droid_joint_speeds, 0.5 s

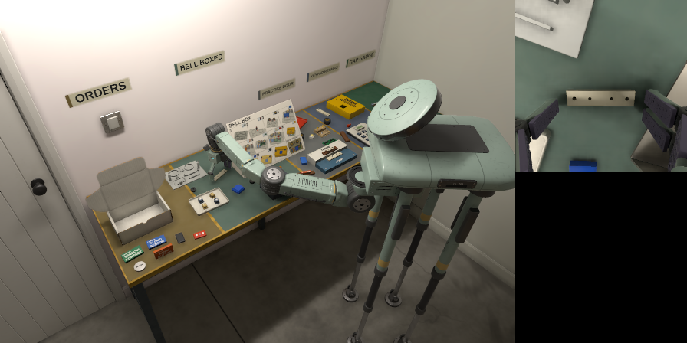R joints -4 97 80 49 91 102 -15, 855 -240 22, 0 0 -100, -51 -86 0, 109. Torso joints 583. Base. Camera 525 1126 1221, 8 -75 -65, -100 -9 -2

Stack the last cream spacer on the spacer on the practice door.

[-0.01, -0.02, 0.01, 0.02, 0.01, -0.02, -0.01, 0.09, 0.000, 0.000, 0.000, 0.000]
